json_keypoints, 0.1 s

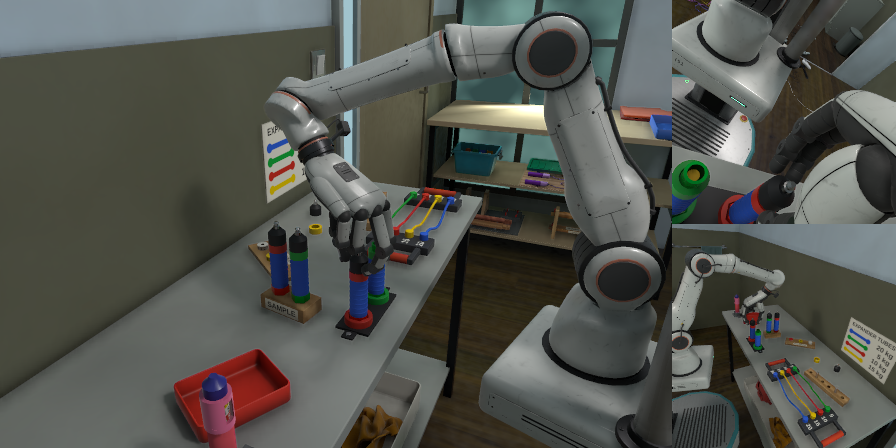R 431 204 143, 1 0 -100, -100 3 -1, 41, tips 21 35 177, 33 98 178, 8 97 177, -14 59 86, -31 57 77. Base. Camera -73 828 567, 61 -68 -41, -75 -66 -1
{"arm": {"points": [429.8, 204.0, 262.8, 461.0, 203.0, 143.0, 400.1, 204.6, 142.6], "thumb": [21.3, 35.3, 176.7], "index": [33.4, 98.0, 177.7], "middle": [8.4, 97.0, 177.4], "ring": [-14.0, 59.3, 85.6], "little": [-31.0, 56.9, 77.0]}, "base": [0.0, 0.0, 0.000]}

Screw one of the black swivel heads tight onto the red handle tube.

{"arm": {"points": [429.7, 205.4, 262.3, 459.1, 217.2, 142.5, 402.5, 192.6, 142.1], "thumb": [21.5, 35.7, 176.7], "index": [33.8, 98.0, 178.2], "middle": [8.4, 98.0, 177.4], "ring": [-14.0, 57.2, 91.9], "little": [-30.5, 56.0, 82.2]}, "base": [0.0, 0.1, 0.000]}
